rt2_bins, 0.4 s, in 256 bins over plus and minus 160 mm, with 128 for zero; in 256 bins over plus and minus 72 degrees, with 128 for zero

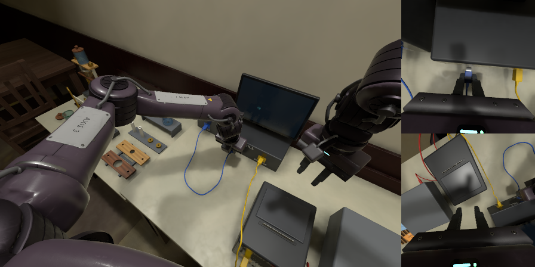R 442 -122 262, 0 0 -100, 54 84 0, 29. L 613 95 52, 35 -7 -93, -22 -98 0, 16. Base. Camera 130 31 652, 63 27 -73, 39 -92 0

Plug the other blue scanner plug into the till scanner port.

0 128 128 128 128 128 128 188 134 127 128 128 128 128 255 128 128 128
